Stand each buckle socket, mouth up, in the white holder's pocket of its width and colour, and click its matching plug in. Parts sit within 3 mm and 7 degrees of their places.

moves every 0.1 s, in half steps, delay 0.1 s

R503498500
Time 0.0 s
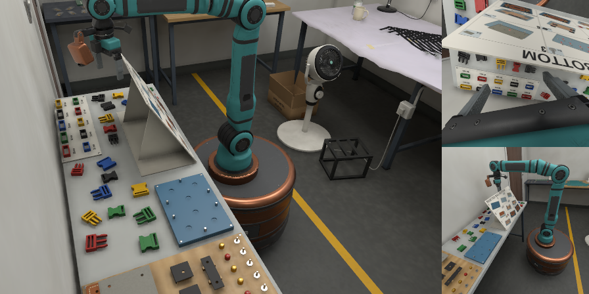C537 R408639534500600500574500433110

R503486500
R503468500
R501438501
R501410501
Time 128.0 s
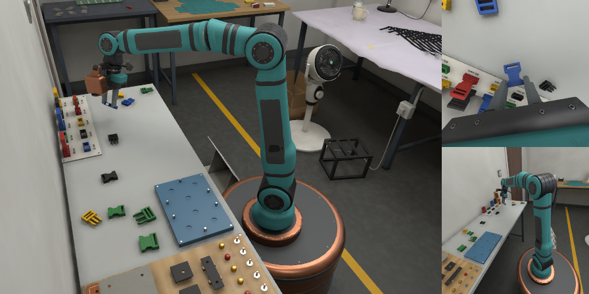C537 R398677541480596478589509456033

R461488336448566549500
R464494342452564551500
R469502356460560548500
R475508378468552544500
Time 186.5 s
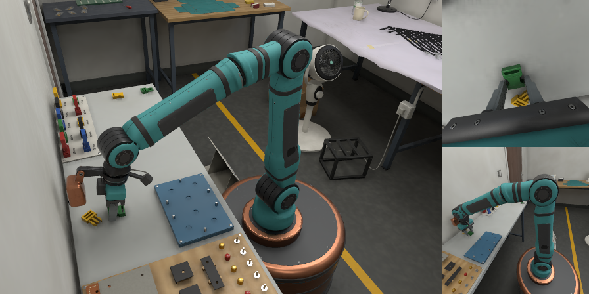C537 R428695422480598494531500405034

hold
R503496503
R509484516500498500500
R517472536500496500500
R535468572499492501500
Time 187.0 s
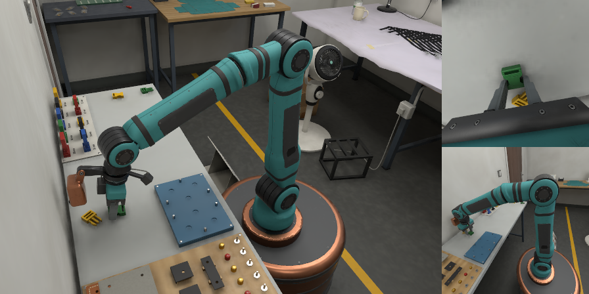C537 R428694422480598494531500405033

R551474603499490501500
R557490619500488500500
R557504616500488500500
R545516595
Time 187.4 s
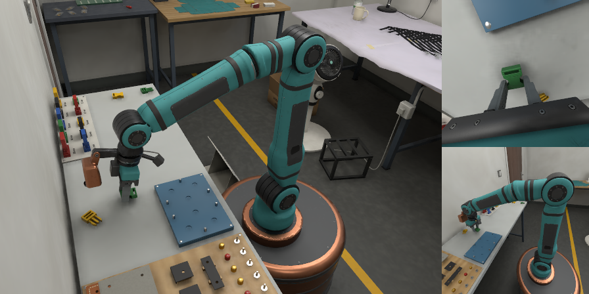C537 R435691438480598492536500407033

R532520569503494500500
R521518540
R511514520
R507508507500498500500
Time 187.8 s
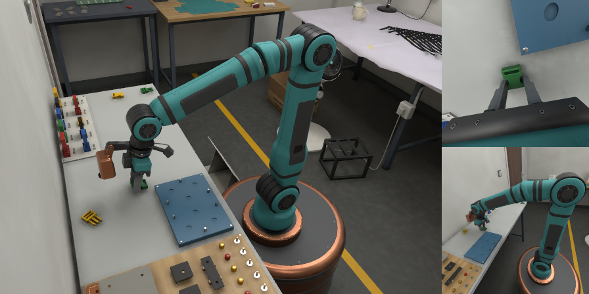C537 R440694449481598492539500408033

R503502503
hold
hold
hold
R503498500500500500515
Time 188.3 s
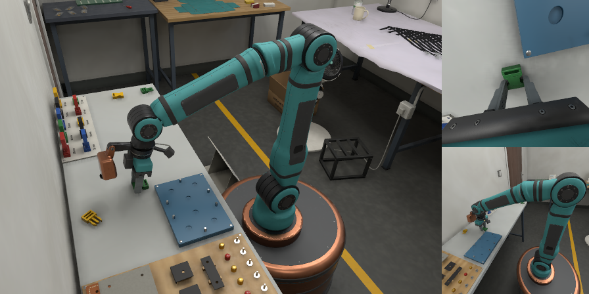C537 R440695449481598492540500408033

hold
hold
hold
R501488501502500496500
R501472501506500486500
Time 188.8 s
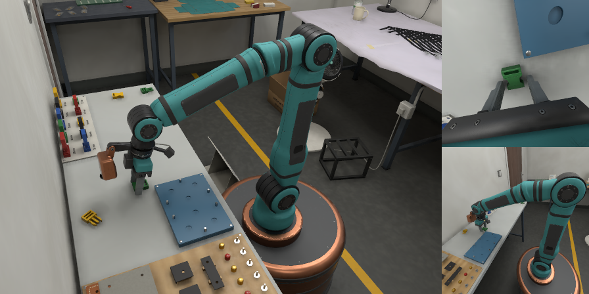C537 R440695449481598492540500408048

R501460501514500465500
R503456500524500441500
R500464500532500423500
R499476499535500418500
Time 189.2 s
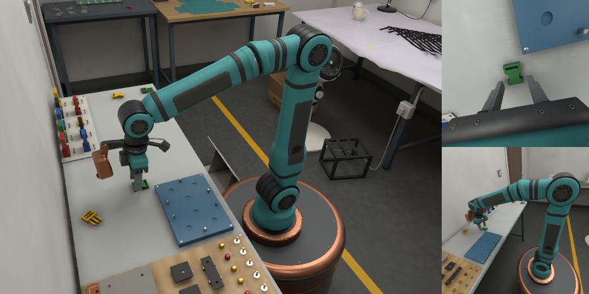C537 R440691449491599496540500408048

R500488500532500426500
R500500500524500441500
R501506501517500459500
hold
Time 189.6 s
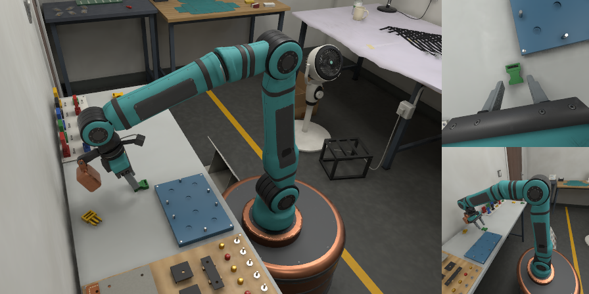C537 R440688449534593515540500408048

R503502500
hold
hold
hold
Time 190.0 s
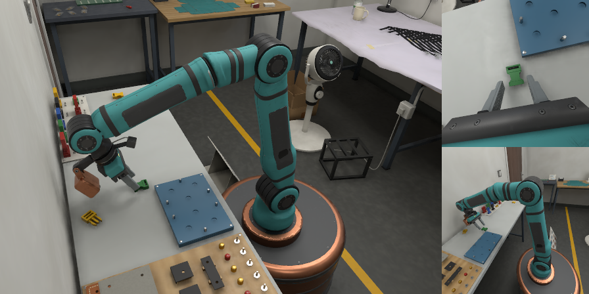C537 R440689449543589518540500408048

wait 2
R503514500
R503530500
R503532500
R501524501
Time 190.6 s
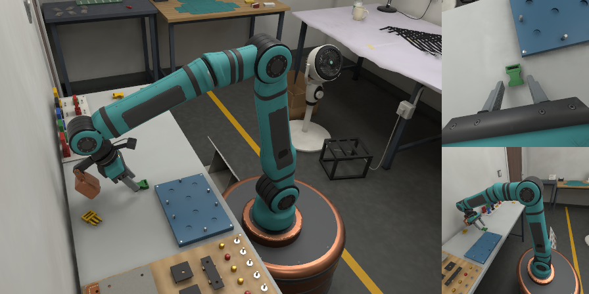C537 R440691449543588518540500408048

hold
R503504500500502500460
R503500500500502500460
R503498500500500500464
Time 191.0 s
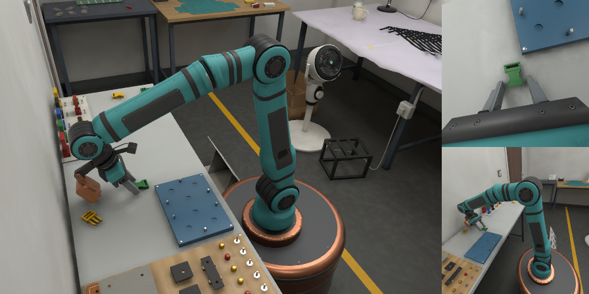C537 R440694449543588518540500408036

hold
R503496503
R505490520500500506500
R507480545497500511500
R507470584495498521500
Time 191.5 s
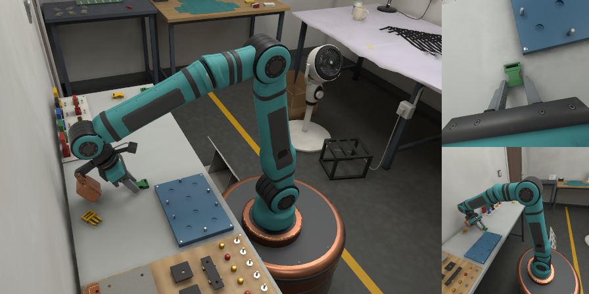C537 R440693451542589518540500408033

R505466619491496531500
R495466650489494538500
R485470668487494545500
R472472677487492548500
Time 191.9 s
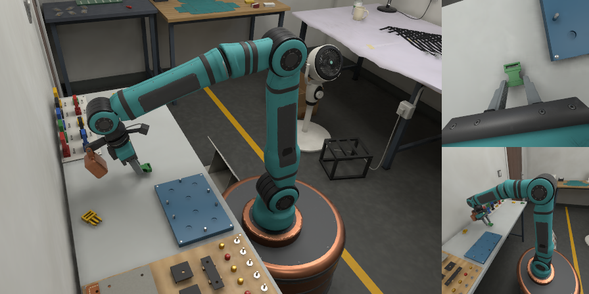C537 R440689469528595514541501409033

R462474679486494549500
R449476677486494549500
R438476674487494551500
R426478669487494551500
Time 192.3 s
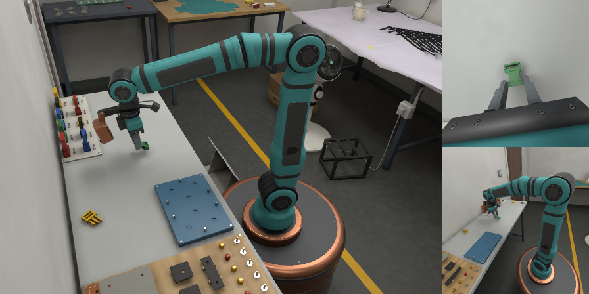C537 R434686493506600506543503410033

R417478666486494552500
R406478660484496550500
R398478657484498550500
R388480652484498548500
